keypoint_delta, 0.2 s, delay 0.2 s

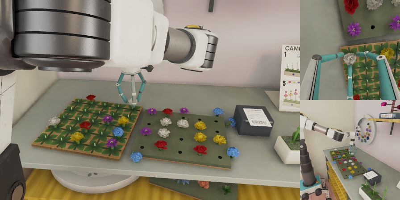R -73 548 889, 0 100 0, -76 0 -65, 46, tips 0 -29 199, 26 15 199, -25 15 199. Base. Camera 604, 0 52 86, 100 -1 0

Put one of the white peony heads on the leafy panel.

R500505500497499496504499502t500500500i501500500m500500500 B500500500
